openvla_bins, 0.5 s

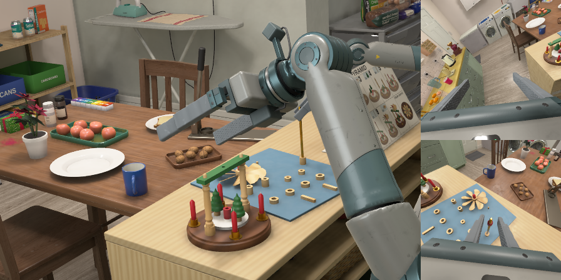R 276 -82 2181, -63 71 33, 12 -33 94, 39. L -26 -10 1146, -71 41 57, 64 5 77, 128. Base. Camera 876, -9 -93 -35

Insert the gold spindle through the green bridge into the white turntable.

128 124 126 128 128 128 0 128 128 128 128 128 128 255 128 128 128
